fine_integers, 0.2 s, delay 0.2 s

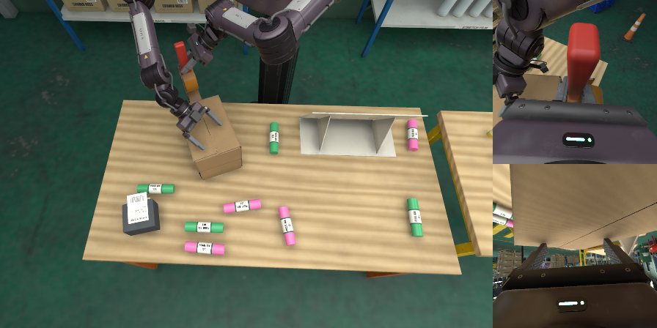R 504 19 209, -1 76 -65, -100 -2 0, 110. L 367 -176 330, 64 -46 -62, -61 -79 -3, 22. Base. Camera 898 418 1153, -35 -21 -91, -51 86 -1
50415,1851,20856,-17255,16925,7971,10999,36675,-17634,33005,24722,-8561,12183,2186,0,0,0

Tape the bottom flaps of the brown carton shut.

50119,1603,19634,-17432,17157,7757,11000,37829,-16124,33460,24717,-8534,12173,0,-6,-17,-3
